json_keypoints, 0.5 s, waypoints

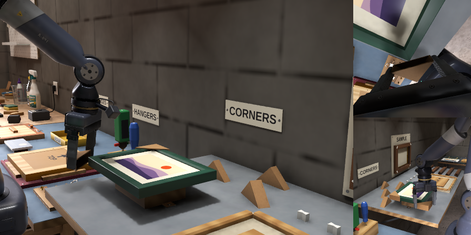R 306 -56 1044, -10 9 -99, -71 -70 1, 94. Base. Camera -21 -954 1323, 56 81 -19, 82 -57 0
{"arm": {"points": [317.6, -66.4, 1162.5, 346.4, -15.7, 1043.1, 265.3, -96.1, 1044.0]}, "base": [0.0, 0.0, 0.000]}

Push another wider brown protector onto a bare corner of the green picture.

{"arm": {"points": [327.8, -76.2, 1159.8, 354.9, -26.2, 1040.4, 276.8, -105.4, 1041.3]}, "base": [-0.1, -0.1, 0.000]}
